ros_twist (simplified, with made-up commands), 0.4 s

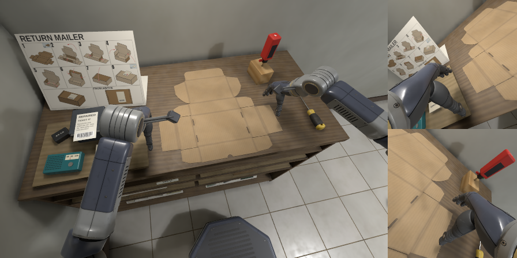R 626 -210 891, -9 0 -100, 100 0 -9, 96, tips 15 -12 123, 21 106 124, 4 106 125, -13 107 122, -28 104 102. L 543 297 961, -7 0 -100, -100 1 7, 96, tips 15 12 123, 21 -106 124, 4 -106 125, -13 -107 122, -28 -104 102. Base. Camera 239 217 1473, 48 -12 -87, -20 -98 2

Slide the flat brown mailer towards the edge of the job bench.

right_twist: {linear: {x: 0.000, y: 0.000, z: 0.000}, angular: {x: 0.00, y: 0.00, z: 0.00}}
right_gripper: {position: 0.096}
right_thumb: {thumb_x: 0.000, thumb_y: 0.000, thumb_z: 0.000}
right_index: {index_x: 0.000, index_y: 0.000, index_z: 0.000}
right_middle: {middle_x: 0.000, middle_y: 0.000, middle_z: 0.000}
right_ring: {ring_x: 0.000, ring_y: 0.000, ring_z: 0.000}
right_little: {little_x: 0.000, little_y: 0.000, little_z: 0.000}
left_twist: {linear: {x: 0.169, y: -0.109, z: -0.139}, angular: {x: 0.00, y: 0.04, z: 0.01}}
left_gripper: {position: 0.096}
left_thumb: {thumb_x: 0.000, thumb_y: 0.000, thumb_z: 0.000}
left_index: {index_x: 0.000, index_y: 0.000, index_z: 0.000}
left_middle: {middle_x: 0.000, middle_y: 0.000, middle_z: 0.000}
left_ring: {ring_x: 0.000, ring_y: 0.000, ring_z: 0.000}
left_little: {little_x: 0.000, little_y: 0.000, little_z: 0.000}
cmd_vel: {linear: {x: 0.000, y: 0.000}, angular: {z: 0.000}}
